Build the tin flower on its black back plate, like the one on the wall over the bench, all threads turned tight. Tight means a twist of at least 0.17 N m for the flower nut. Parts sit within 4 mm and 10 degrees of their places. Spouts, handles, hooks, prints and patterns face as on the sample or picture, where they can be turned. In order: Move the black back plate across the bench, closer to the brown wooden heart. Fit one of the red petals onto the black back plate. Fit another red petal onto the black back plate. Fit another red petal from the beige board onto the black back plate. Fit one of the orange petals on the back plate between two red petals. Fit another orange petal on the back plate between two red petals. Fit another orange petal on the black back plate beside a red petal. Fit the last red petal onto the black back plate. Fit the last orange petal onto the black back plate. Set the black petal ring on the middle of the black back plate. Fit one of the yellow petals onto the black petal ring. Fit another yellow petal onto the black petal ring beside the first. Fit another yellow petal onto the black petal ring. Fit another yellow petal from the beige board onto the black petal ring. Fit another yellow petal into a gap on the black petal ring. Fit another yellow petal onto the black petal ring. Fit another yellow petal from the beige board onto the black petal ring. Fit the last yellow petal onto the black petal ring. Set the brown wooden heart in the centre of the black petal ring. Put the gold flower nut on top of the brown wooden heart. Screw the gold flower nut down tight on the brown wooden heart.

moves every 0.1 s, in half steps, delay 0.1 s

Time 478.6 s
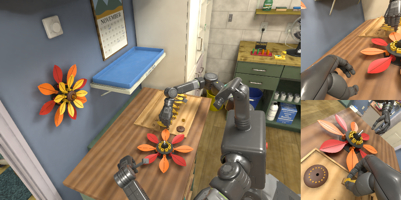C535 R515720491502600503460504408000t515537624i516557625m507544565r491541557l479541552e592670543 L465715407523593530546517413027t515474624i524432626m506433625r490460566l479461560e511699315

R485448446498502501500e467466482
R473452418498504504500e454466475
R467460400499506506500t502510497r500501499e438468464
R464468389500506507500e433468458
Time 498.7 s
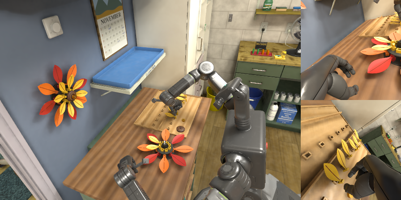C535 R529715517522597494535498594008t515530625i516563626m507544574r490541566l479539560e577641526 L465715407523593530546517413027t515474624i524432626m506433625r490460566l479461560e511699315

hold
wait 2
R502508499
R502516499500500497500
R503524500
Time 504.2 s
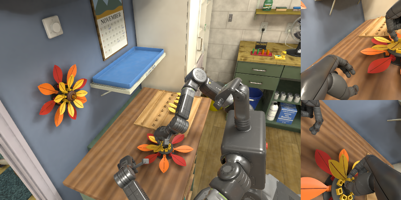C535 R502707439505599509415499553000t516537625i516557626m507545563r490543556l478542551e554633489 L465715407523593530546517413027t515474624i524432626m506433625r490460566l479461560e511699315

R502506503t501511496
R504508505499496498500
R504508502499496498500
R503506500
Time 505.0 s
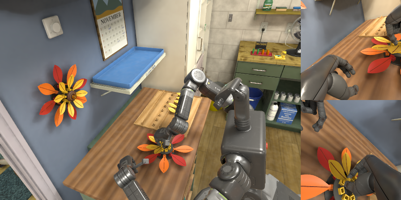C535 R502711439506599508413501550000t516537624i516557626m507545563r490543556l478542551e554635491 L465715407523593530546517413027t515474624i524432626m506433625r490460566l479461560e511699315

R503506500500498500500
R504506499500496500500
R504506499500492500500
R506508501500488500500
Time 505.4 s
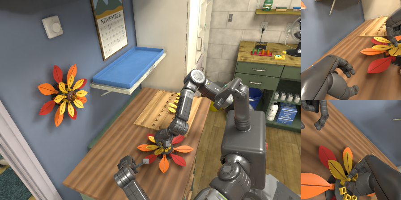C535 R503713439506599508412501548000t516537624i516557626m507545563r490543556l478542551e553636491 L465715407523593530546517413027t515474624i524432626m506433625r490460566l479461560e511699315

R506508501500488500500
R504506499
R503502500
hold
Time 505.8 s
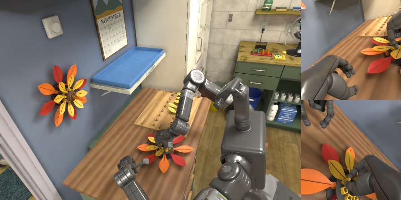C535 R503715439506599509409501542000t516537624i516557626m507545563r490543556l478542551e553637492 L465715407523593530546517413027t515474624i524432626m506433625r490460566l479461560e511699315

hold
Rt500508498i501491497
Rt500503499i500497499
Rt500499500i500501500
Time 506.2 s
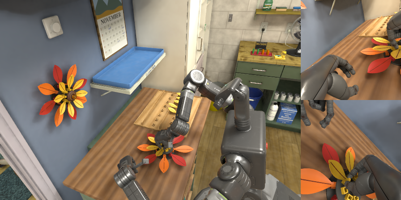C535 R503715439506599509409501542000t516537625i516557625m507545563r490543556l478542551e553637492 L465715407523593530546517413027t515474624i524432626m506433625r490460566l479461560e511699315

Rt500499500
Rt500498500i500502500
Ri500502500
Rt500497500i499504500
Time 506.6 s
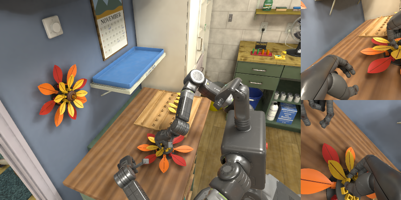C535 R503715439506599509409501542002t515534625i516558626m507545563r490543556l478542551e553637492 L465715407523593530546517413027t515474624i524432626m506433625r490460566l479461560e511699315

hold
hold
hold
Rt501499500
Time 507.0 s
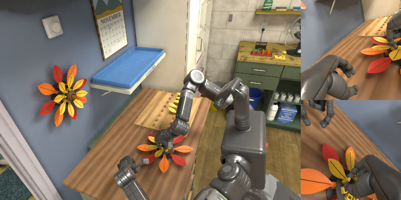C535 R503715439506599509409501542006t515532625i515561625m507545562r490543556l478542551e553637492 L465715407523593530546517413027t515474624i524432626m506433625r490460566l479461560e511699315

R501496502i500501500
R501494502
R501480502
R505468506498498501500t500499500i500501500m500500502r500499502l500499501
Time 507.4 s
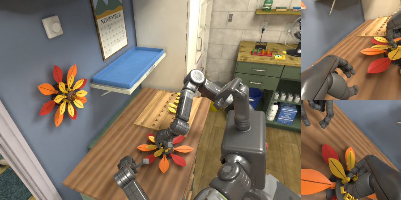C535 R503714439506599509409502542007t516532625i515562625m507545562r490543556l478542551e553637492 L465715407523593530546517413027t515474624i524432626m506433625r490460566l479461560e511699315

R514464532498492501500t499499500m500499505r500499504l501498503e529480536
R525472564498484501500m500497506l501498506
R534480592496470501500m499500505r500499506l501499503
R539492606494456502500m499500504r500500504l500500502
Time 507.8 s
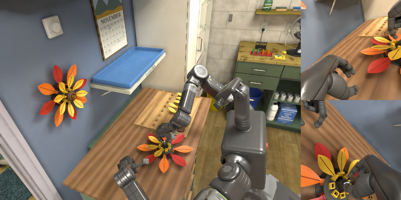C535 R506708448504600508406501534007t516531625i515563625m507543568r490542560l478540555e559634500 L465715407523592530546517413027t515474624i524432626m506433625r490460566l479461560e511699315

R541498612494450502500m500501504r500501503l500500502e609536638
R541502612493448500500m500500502r500500502e623548627
R541502612493446500500m500500502e634564615
R541504612493446500500m500500502l500500502e634570592
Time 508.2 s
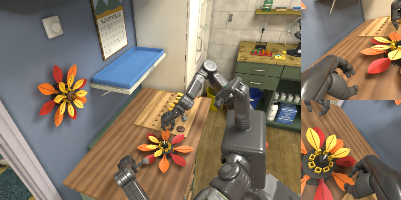C535 R514708470501600504400501499007t515531625i516563626m506544572r490541564l478540558e581641529 L465715407523593530546517413027t515474624i524432626m506433625r490460566l479461560e511699315

R540506613493448498500m500500502r500499501
R537504612493448498500l501500501
R536504608496448498500m500500501r500499501l501499501
R536504608496448498500r500500501
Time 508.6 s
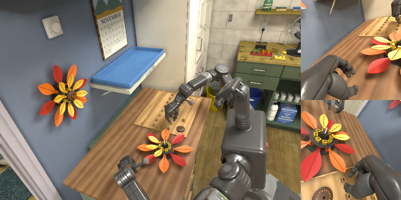C535 R522709493502600499407501462007t515531625i516563626m506543574r490540565l478540559e607655544 L465715407523593530546517413027t515474624i524432626m506433625r490460566l479461560e511699315

R539508608495446496500
R539510606495446496500e528532507
R536512598498454497500e512518503
R531512584499466498500e508512501
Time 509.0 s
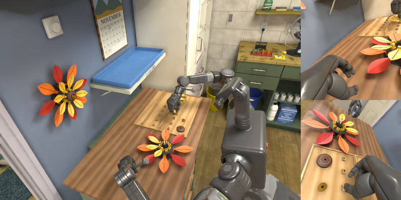C535 R529711516505600496427501432007t515531625i516563626m506543574r490540566l479539560e619666547 L465715407523593530546517413027t515474624i524432626m506433625r490460566l479461560e511699315

R522518563499480498500
R514520539
R508516517
hold
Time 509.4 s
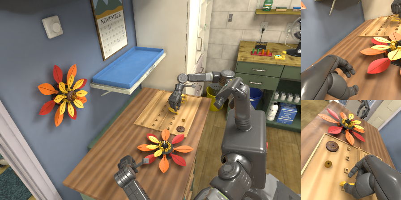C535 R534715527506600495436500423007t515531625i516563626m506543574r490540566l479539560e620668548 L465715407523593530546517413027t515474624i524432626m506433625r490460566l479461560e511699315

R502498499502500499500
hold
hold
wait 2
R499498496
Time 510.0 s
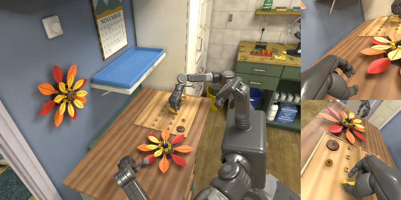C535 R534716528507600496436501423007t515531625i516563626m506543574r490540566l479539560e620669548 L465715407523593530546517413027t515474624i524432626m506433625r490460566l479461560e511699315

hold
hold
hold
R502506499
R504516499501500502500
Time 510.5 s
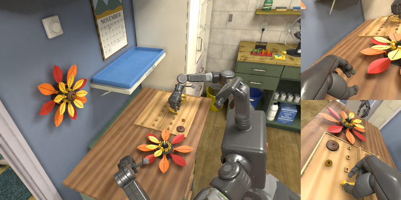C535 R533716527507600496436501423007t515531625i516563626m506543574r490540566l479539560e620669548 L465715407523593530546517413027t515474624i524432626m506433625r490460566l479461560e511699315

R504522499
R504522499
R503518500
R500512500
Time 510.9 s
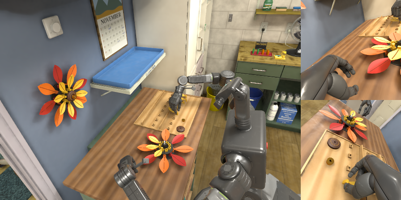C535 R534720527506600497436501423007t515531625i516563626m506543574r490540566l479539560e621670548 L465715407523593530546517413027t515474624i524432626m506433625r490460566l479461560e511699315

R500506500
R502500499
hold
Rt500503500i500497500
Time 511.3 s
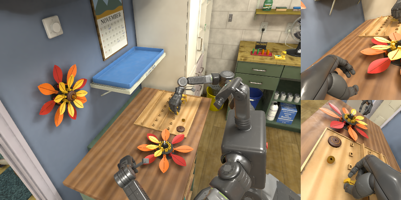C535 R534722527506600497436501423007t515531625i516563626m506543574r490540566l479539560e621671548 L465715407523593530546517413027t515474624i524432626m506433625r490460566l479461560e511699315

Rt499505500i500495500
Rt499505500i500495500
Rt500505500i501494500
Rt500505500i500494500
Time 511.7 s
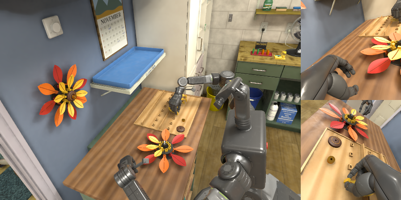C535 R534722527506600497436501423001t515535625i516558626m506543574r490540566l479539560e621671548 L465715407523593530546517413027t515474624i524432626m506433625r490460566l479461560e511699315

Rt500503499i500497499
Rt501507497i501494497m500500499r500500499l500500499
Rt501511496i502490496m500500497r500500497l501500497
Rt501512496i502489496
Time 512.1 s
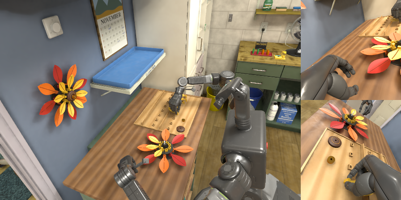C535 R534722527506600497436501423000t515536624i516557626m506544574r490540566l479539559e621671548 L465715407523593530546517413027t515474624i524432626m506433625r490460566l479461560e511699315

Ri502488496m500500497r500500497l501500497
Rm500500497r500500497l501500497
Ri502489496m500500497r500500497
Rm500500497r500500497l500500498
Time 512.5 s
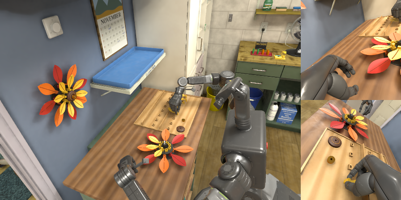C535 R534722527506600497436501423000t515537624i516556625m506544570r490540561l479539555e621671548 L465715407523593530546517413027t515474624i524432626m506433625r490460566l479461560e511699315

Rm500500497r500501497l500500498
R502490499
R502474499t502512496m500500497r500501498l500501498
R496460485501504502500
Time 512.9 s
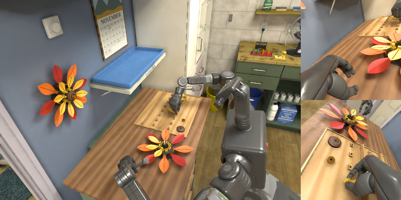C535 R534721527506600497436501423000t514537624i517556625m507544566r490541558l479539553e621671548 L465715408523593530546517413027t515474624i524432626m506433625r490460566l479461560e511699315

R489454458501512502500
R482458433501524502500m500501498r499501499l500501499e499478498
R477466417502540503500e498474497
R475476411502552503500e491474494
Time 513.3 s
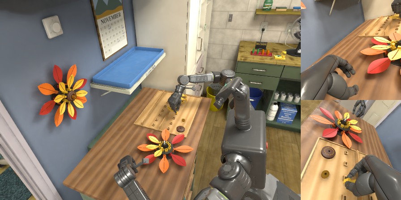C535 R531713518505600497427501432000t515537624i517556625m507545563r490541557l478541552e621668548 L465715407523593530546517413027t515474624i524432626m506433625r490460566l479461560e511699315

R475480406502556503500r500501499l500501499e478470494
R475484406502556503500e460458490
R473486405502558503500
R472484406505558504500
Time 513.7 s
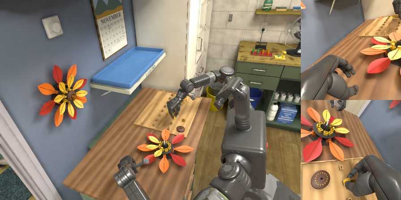C535 R525709499502600499406501465000t515537624i517556626m507545563r490542556l478542551e617661547 L465715407523593530546517413027t515474624i524432626m506433625r490460566l479461560e511699315

R473486408504558502500
R473486408504558502500e388428447
R474488409504558502500e380424427
R473488408504560502500t503511496r500501500e375426407
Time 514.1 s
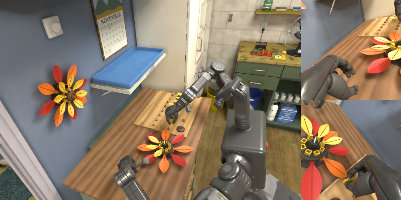C535 R519707480501600502400501505000t515537624i517556626m507545563r490542556l478542551e598647539 L465715407523593530546517413027t515474624i524432626m506433625r490460566l479461560e511699315

R472488406503560500500e378436391
R474492409503552500500e391454385
R475496414503542500500e409468389
R482504429502528499500
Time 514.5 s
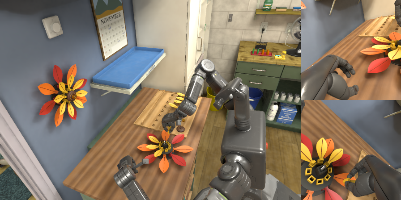C535 R513705461502600505410499543000t516537624i517556625m507545563r490543556l478542550e573634518 L465715407523593530546517413027t515474624i524432626m506433625r490460566l479461560e511699315

R488510451500514500500
R495512476500506500500
R498508491
hold
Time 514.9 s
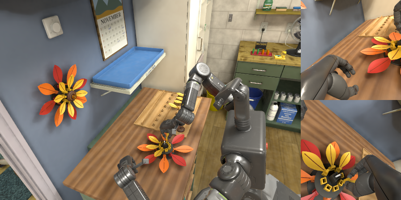C535 R510707452503600505415500552000t516537624i517556625m507545563r490543556l478542550e563632504 L465715407523593530546517413027t515474624i524432626m506433625r490460566l479461560e511699315

R503498500
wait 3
R502498503
hold
R504498502
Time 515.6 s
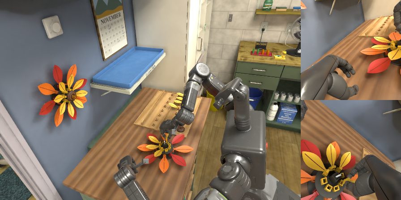C535 R510707452503600505415500552000t516537624i517556625m507545563r490543556l478542550e562633504 L465715407523593530546517413027t515474624i524432626m506433625r490460566l479461560e511699315

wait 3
R501500502
R502502503501504502500
R504506502501506502500
R503506500501508502500
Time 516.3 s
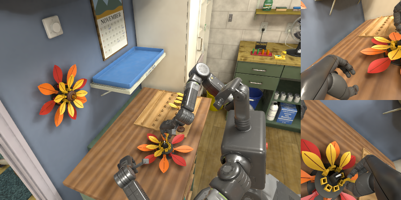C535 R510708452502600505415499553000t516537624i517556625m507545563r490543556l478542550e562633504 L465715407523593530546517413027t515474624i524432626m506433625r490460566l479461560e511699315

R503508500500506500500
R501508502
R502508503
R504506502
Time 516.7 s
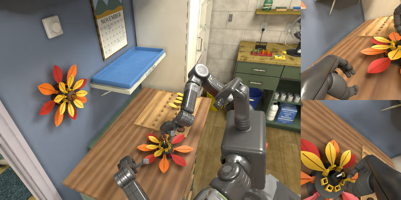C535 R510710452502600506417499556000t516537624i517556625m507545563r490543556l478542550e561633503 L465715407523593530546517413027t515474624i524432626m506433625r490460566l479461560e511699315

R503506500
R503506500
R501506502
R501506502500496500500
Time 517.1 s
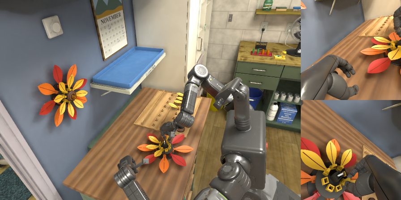C535 R510712452502600505417499556000t516537624i517556625m507545563r490543556l478542550e560634503 L465715407523593530546517413027t515474624i524432626m506433625r490460566l479461560e511699315

R501508502500492500500
R501508502500490500500
R501508502500490500500
R501506502
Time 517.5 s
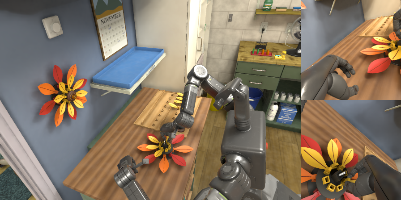C535 R510714452502600506415499552000t516537624i517556625m507545563r490543556l478542550e560636504 L465715407523593530546517413027t515474624i524432626m506433625r490460566l479461560e511699315

hold
hold
hold
Rt501505499i500494498
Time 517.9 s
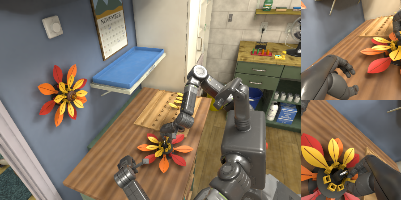C535 R510715452502600506413499550000t516537624i517556625m507545563r490543556l478542550e560636505 L465715407523593530546517413027t515474624i524432626m506433625r490460566l479461560e511699315

Rt500499500i500499500
Ri500501500
Rt500499500i500502500
Rt500499500i500502500
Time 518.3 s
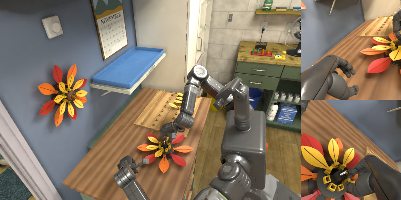C535 R510715452502600506413499550001t515535624i516557626m507545563r490543556l478542550e560636505 L465715407523593530546517413027t515474624i524432626m506433625r490460566l479461560e511699315

Rt500498500i500503500
Rt500498500
Ri499503500m500500502r500499502l500499501
Rt500499500
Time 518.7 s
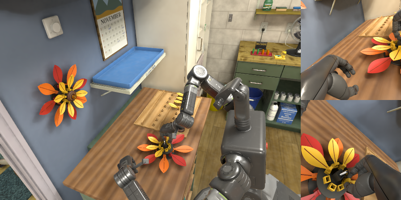C535 R510715452502600506413499550004t515533624i516560626m507545563r490543556l478542550e560636505 L465715407523593530546517413027t515474624i524432626m506433625r490460566l479461560e511699315

Rl500499501
Rm500500502r500500502l500500501
Rl501500501
R501488502m500500502r500500502l501500501
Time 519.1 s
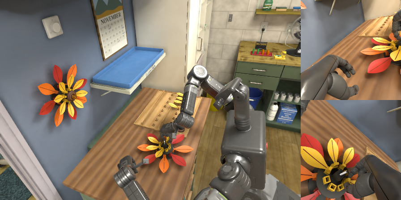C535 R510715452502600506413499550005t515533624i516562626m507545566r490542559l478541552e560636505 L465715407523593530546517413027t515474624i524432626m506433625r490460566l479461560e511699315

R501474502501498502500m500500502l501500502e512482499
R506460515501494502500t500499500m500500502r500500502
R516454538500488500500m500500502
R524458565497474500500t500499500m500500502r500500502l500499502
